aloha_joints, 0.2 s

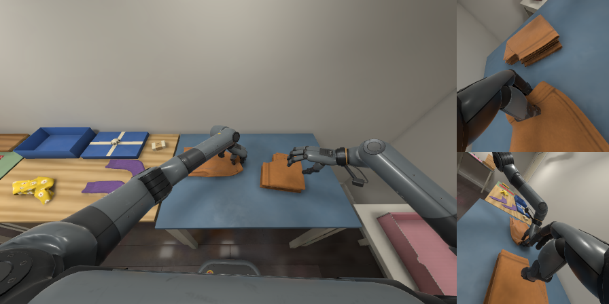R joints -3 65 -3 113 113 -56 -60, 483 -264 953, 14 34 -93, 36 86 37, 54, tips 16 12 123, 27 82 125, 6 82 124, -16 83 121. L joints 49 11 -48 56 66 -62 -48, 607 -28 798, -1 11 -99, -11 99 12, 7, tips 16 -32 125, 24 -56 126, 6 -55 126, -13 -53 121. Torso joints 710. Base. Head 2 50. Camera 126 2 1461, 64 2 -77, 3 -100 0
[0.860, 0.196, -0.830, 0.977, 1.155, -1.090, -0.844, 0.08, 0.016, -0.032, 0.125, 0.024, -0.056, 0.126, 0.006, -0.055, 0.126, -0.013, -0.053, 0.121, -0.054, 1.141, -0.053, 1.968, 1.969, -0.983, -1.045, 0.56, 0.016, 0.012, 0.123, 0.027, 0.082, 0.125, 0.006, 0.082, 0.124, -0.016, 0.083, 0.121, 0.710, 0.000, 0.000, 0.000, 0.034, 0.872]

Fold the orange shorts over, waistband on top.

[0.860, 0.194, -0.832, 0.965, 1.156, -1.086, -0.851, 0.00, 0.017, -0.039, 0.123, 0.023, -0.049, 0.124, 0.006, -0.052, 0.124, -0.013, -0.048, 0.121, -0.051, 1.140, -0.056, 1.967, 1.968, -0.983, -1.043, 0.56, 0.016, 0.011, 0.123, 0.027, 0.082, 0.125, 0.006, 0.082, 0.124, -0.016, 0.083, 0.121, 0.710, 0.000, 0.000, 0.000, 0.034, 0.872]
